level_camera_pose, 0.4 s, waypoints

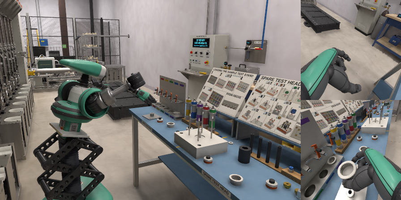R 22 462 1769, 61 68 41, 55 0 -83, 31, tips 15 15 124, 15 76 125, 6 45 62, -10 43 56, -22 42 51. L -344 487 2171, 73 68 -2, -2 -1 -100, 52, tips 15 -1 124, 15 -92 125, 6 -44 74, -10 -40 66, -21 -39 60. Base. Camera 1407, 0 25 97, 100 0 0
R506615692561568541555500417031t500500500i500500500m500500500r500500500l500500500 L414622793573568498498499400052t500500500i500500500m500500500r500500500l500500500 B500500500

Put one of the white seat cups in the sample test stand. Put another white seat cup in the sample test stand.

R527635707560568541556501417016t501515498i502485497m500499501r500499500l501499501
